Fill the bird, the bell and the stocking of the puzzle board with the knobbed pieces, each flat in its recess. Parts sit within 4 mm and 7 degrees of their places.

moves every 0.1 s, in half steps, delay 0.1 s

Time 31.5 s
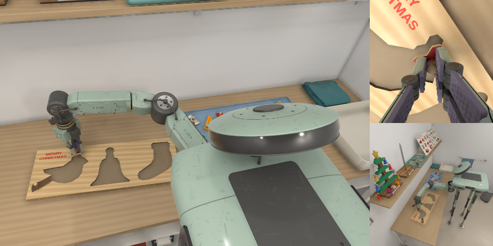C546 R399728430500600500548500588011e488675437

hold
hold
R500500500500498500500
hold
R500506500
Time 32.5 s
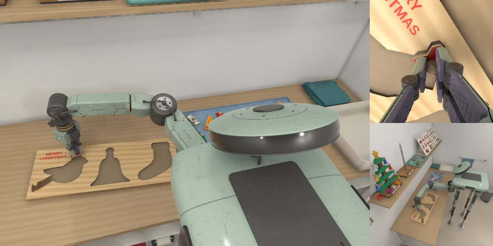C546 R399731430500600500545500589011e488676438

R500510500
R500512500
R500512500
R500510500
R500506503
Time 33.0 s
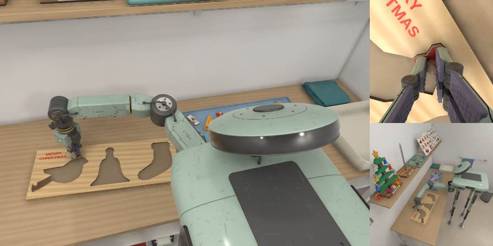C546 R399734430500600500544500590011e488678438

R500504503
hold
R500502500
hold
hold
R500500500500498500510
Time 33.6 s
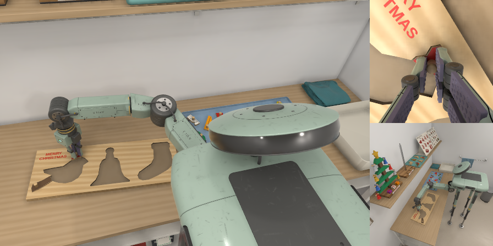C546 R399735430500600500544500590011e488678438

R500500500500498500508
hold
hold
hold
hold
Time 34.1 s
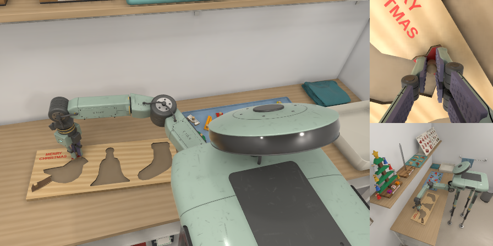C546 R399735430500600500544500590015e488678438

hold
hold
R500492500
R500476500
R502464499
R506470500
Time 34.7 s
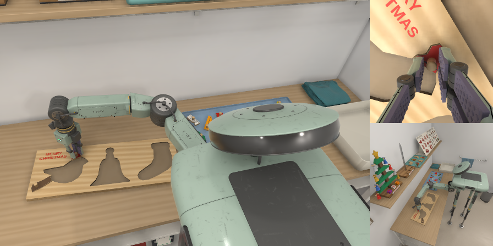C546 R399732430500600500544500590019e489676438

R518480503
R536492508
R560496514500502500500
R582496518
R602496522
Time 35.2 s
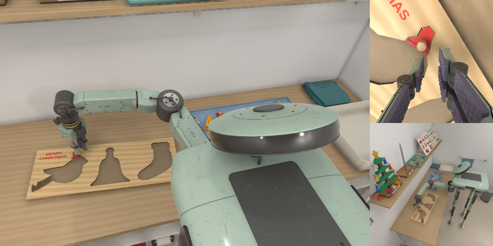C546 R409728432500600500544500590019e501673444

R615496524
R622496523e617496536
R627496526499502498500
R624498526
R624498526
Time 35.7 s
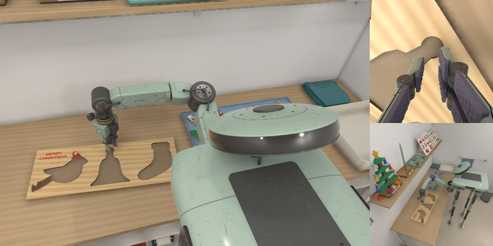C546 R441727439499600501545500589019e534671453

R626496525
R626496525
R623498525499502498500
R622498526
R626498528
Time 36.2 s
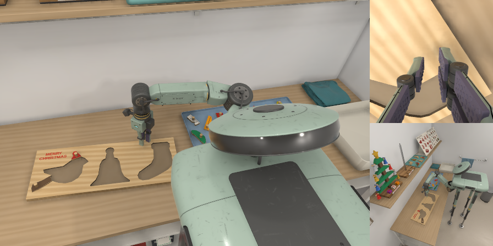C546 R474726445499600500546500589019e568672449

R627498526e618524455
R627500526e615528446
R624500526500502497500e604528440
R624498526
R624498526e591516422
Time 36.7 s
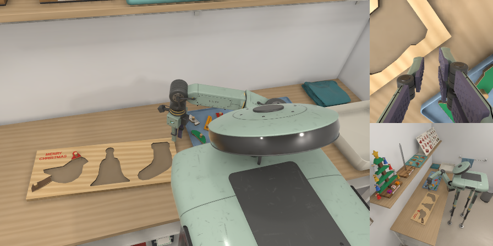C546 R511726453499600501547500588019e599679433

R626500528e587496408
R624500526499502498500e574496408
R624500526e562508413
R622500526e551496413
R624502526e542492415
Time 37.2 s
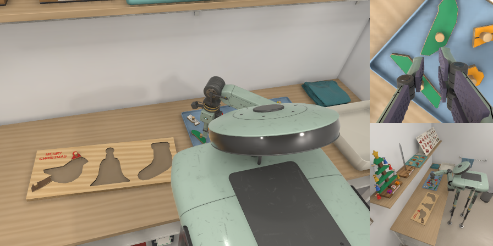C546 R542726459499600500547500588019e619680409

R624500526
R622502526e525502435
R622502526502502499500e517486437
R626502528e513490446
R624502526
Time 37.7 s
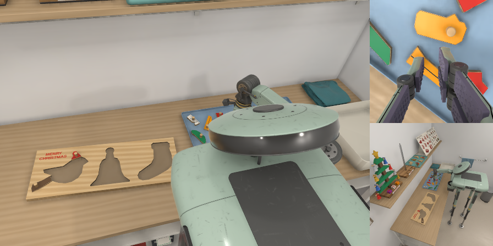C546 R576726466499600500548500588019e625679390

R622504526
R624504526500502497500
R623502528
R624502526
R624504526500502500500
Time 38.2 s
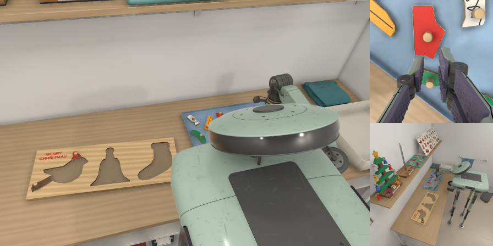C546 R610727473500600500549500587019e627682386

R623506528
R619506529
R612506527
R601506523
R581510519
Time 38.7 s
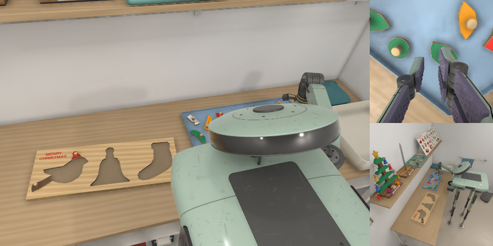C546 R642728479499600499550501587019e626684394

R559510515
R535512512
R516510510
R504506505500502497500
hold
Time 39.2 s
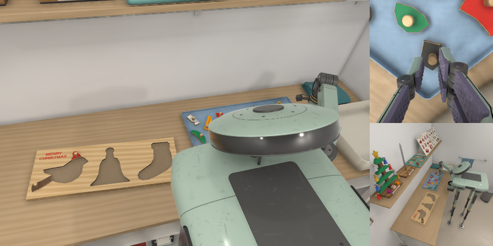C546 R654731482500600500550501587019e624685399

R498500501
hold
R500506500
R500522500
R500532500
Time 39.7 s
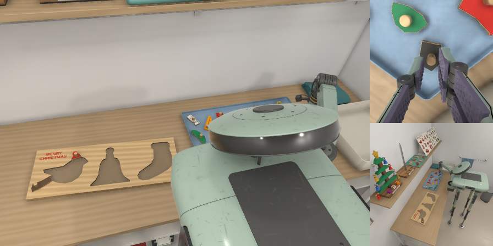C546 R654733482500600500551500586019e624686398

R500528500
R500516500
hold
R500502500
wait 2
R500502500500500500491
R500502500500500500491
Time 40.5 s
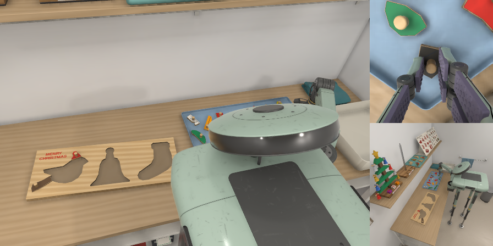C546 R654736482500600500550500586019e625688398

R500502500500500500491
R500502500500500500492
hold
hold
R500494500
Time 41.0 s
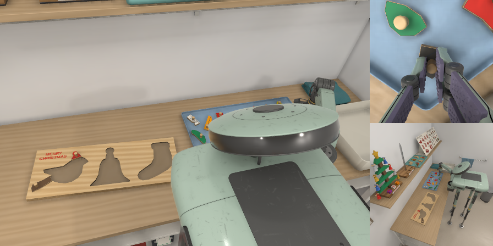C546 R654736482500600500550500586011e625688398

R500476500
R497462500
R493460498500496500500
R483466496500492500500
R465474494500488500500
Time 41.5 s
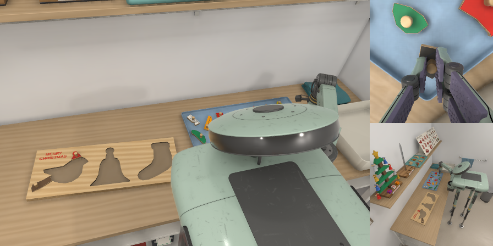C546 R653729482500600500549500587011e624684397

R443484486500480500500
R419492481498470501500
R401496475498464501500
R387496474500460503500e507486459
R383498473500458503500e502476466
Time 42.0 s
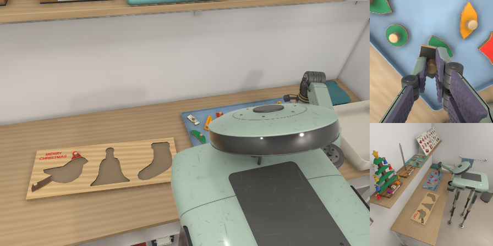C546 R633726477501600500526499597011e627681388

R377498470498454501500
R379498471498456501500
R377496472500456503500
R376496471500456503500
R376496471498454501500
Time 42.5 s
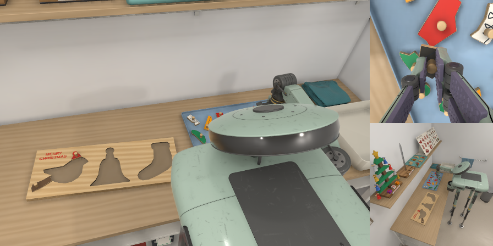C546 R597725469501600501480499598011e627679384

R380498473497456503500
R377498472497456503500
R379498471498456501500
R377498472500456503500
R377498472500456503500
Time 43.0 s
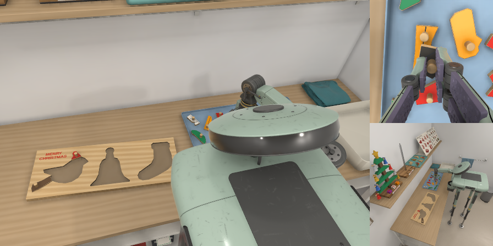C546 R564724461501600500443500582011e624677395

R376500474498454501500
R377500472500454500500
R380498473500456503500e454484578
R379498471500456503500
R377500472498456501500
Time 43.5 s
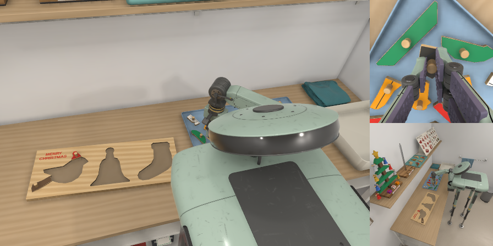C546 R535724454500600500416500555011e612674416

R377502472498456501500e426500595
R377502472500456503500e415506594
R380500473500456503500e404500585
R380500473501458502500e395494577
R380502473501458502500e389494568
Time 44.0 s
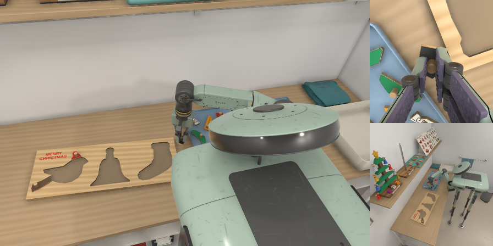C546 R502724446501600500401501517010e588672439

R376502471500456503500e380494560
R380502473498456501500
R379502471500456500500
R380502473501456502500
R381502474500456503500
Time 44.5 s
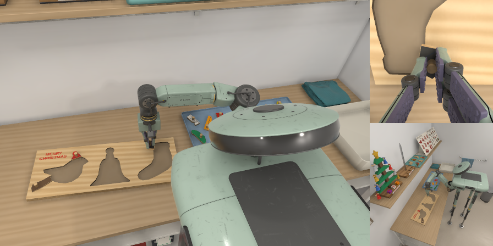C546 R469725438501600500403501476010e554671452

R377502472500456503500
R380504473501458502500
R378504474501456502500
R381504474500456503500
R383504476500458503500
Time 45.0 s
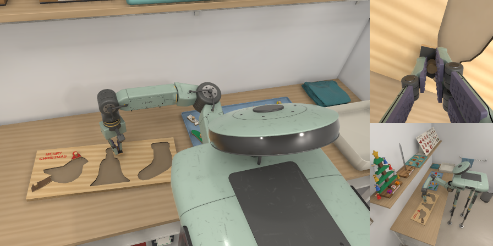C546 R433726430501600500424500435010e519674452

R385506476501458502500e390504463
R399506479501464502500e409498460
R419506484501472504500e430502466
R440508489500478503500
R465508496501486502500
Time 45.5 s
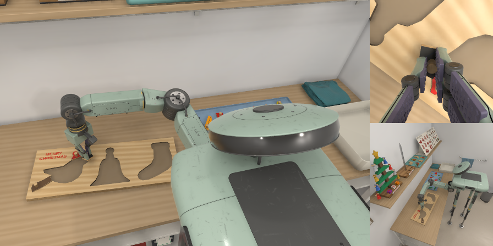C546 R409727424501600500446500416010e495676442

R482506500
hold
hold
hold
R500500500
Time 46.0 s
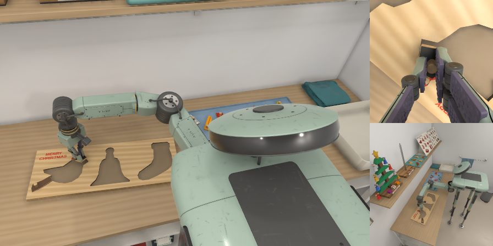C546 R405728424500600500449500414010e494677441

R500502500
R500506500
R500510500
R500512500
R500512500
R501512502
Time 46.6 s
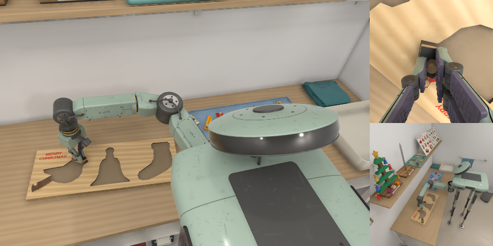C546 R405730424500600500449500414010e494678442

R500512503500502500500
R498512501
R500512500
R502510499
R501508502
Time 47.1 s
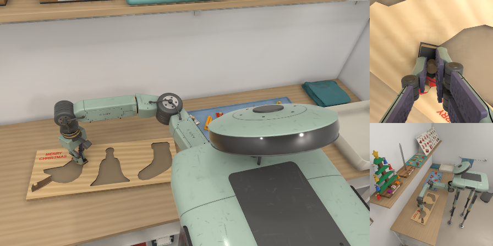C546 R405734424500600500449500414010e494679442

R501506502
R501504502
hold
hold
R500500500500500500510
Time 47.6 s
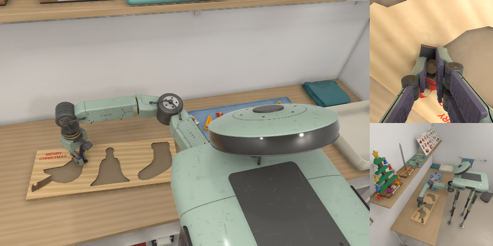C546 R406735424500600500449500414010e494680442

R500500500500500500508
hold
hold
R500496500
R500480500
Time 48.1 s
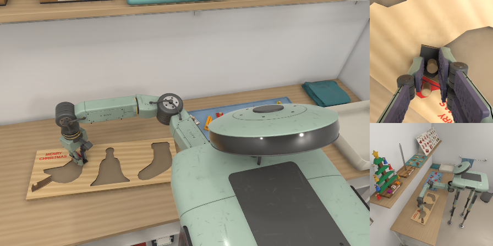C546 R406734424500600500449500414019e494680442

R500466500
R505468503500502500500
R514480507500506500500
R530488513500516500500
R548494521500524500500
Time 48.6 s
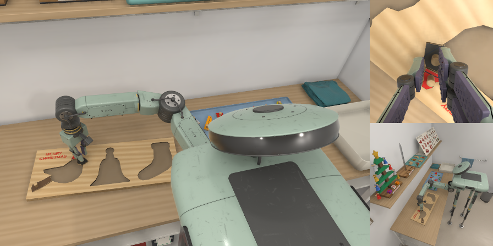C546 R410728426500600501442500419019e497676443

R570496534500536500500
R589496544499546498500
R605496549499552498500
R610496549499556498500
R614496554499560498500
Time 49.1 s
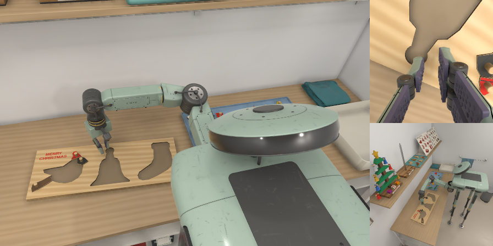C546 R437727438500600500412500453019e523672452

R613496552499558498500
R614496554499558498500
R613496552499558498500
R613498552499558498500
R616498555499558498500e610514486
